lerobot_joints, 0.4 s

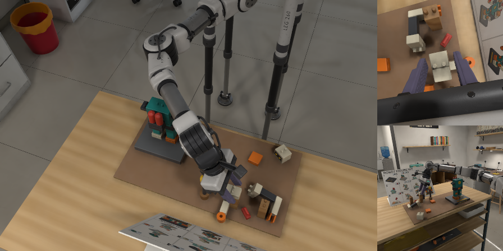R joints 27 88 -81 73 -76 80 -46, 850 192 101, -1 45 -89, 100 2 -1, 44. Torso joints 640. Base. Camera 1264 283 1025, -51 -26 -82, -39 92 -5
{"j1.pos": 27.3, "j2.pos": 87.6, "j3.pos": -80.5, "j4.pos": 72.9, "j5.pos": -75.8, "j6.pos": 80.0, "j7.pos": -46.1, "grip.pos": 40, "t1.pos": 640.2, "forward.pos": 0.0, "left.pos": 0.0, "turn_left.pos": 0.0}

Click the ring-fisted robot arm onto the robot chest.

{"j1.pos": 27.2, "j2.pos": 87.5, "j3.pos": -80.6, "j4.pos": 72.8, "j5.pos": -75.9, "j6.pos": 79.9, "j7.pos": -46.1, "grip.pos": 4, "t1.pos": 640.3, "forward.pos": 0.0, "left.pos": -0.1, "turn_left.pos": 0.0}
